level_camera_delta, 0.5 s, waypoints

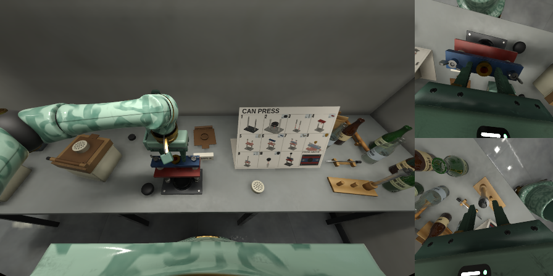R 713 444 222, -1 100 -2, -51 -2 -86, 38. L -112 431 253, 2 100 -2, -100 2 1, 50. Base. Head 0 52. Camera 1427, 0 78 62, 100 0 0

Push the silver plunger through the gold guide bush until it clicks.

R501512500501500499462 L500471499 B500500500
